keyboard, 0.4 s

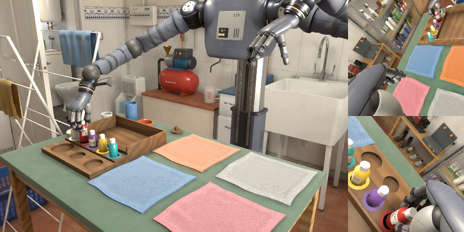R -366 413 1110, 0 100 0, -35 0 -94, 25, tips 15 26 124, 21 66 126, 4 66 125, -13 60 122, -28 62 110. L 279 125 884, 0 100 0, 98 0 17, 96, tips 15 12 123, 21 -106 124, 4 -106 125, -13 -107 122, -28 -104 102. Base. Camera 507, 0 32 95, 100 1 0

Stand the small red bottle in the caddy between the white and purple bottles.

R> d1 f13 s1 x15 thumb 0 3 -1 index 1 -1 0 middle 0 -1 0
